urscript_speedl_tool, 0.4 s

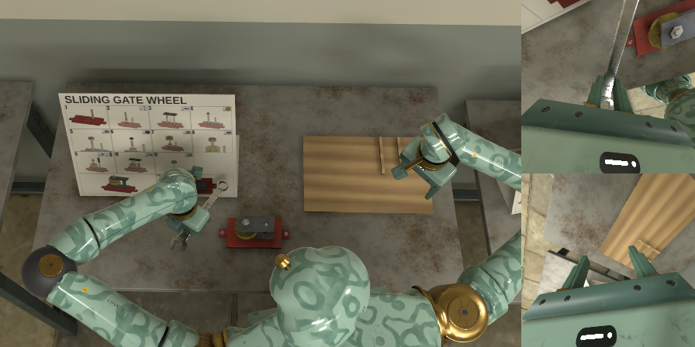R 353 1167 556, -1 100 1, -67 -1 74, 70. L -172 1251 479, 0 100 0, 84 0 -54, 19. Base. Camera 2222, 0 90 44, 100 0 0

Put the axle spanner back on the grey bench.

speedl(in_tool([0.000, 0.000, 0.000, 0.00, 0.00, 0.00]), a=5) # right
rq_move(92) # right
speedl(in_tool([0.000, -0.001, 0.001, 0.00, 0.00, 0.00]), a=5) # left
rq_move(255) # left
set_base([-0.027, -0.062, -0.527])
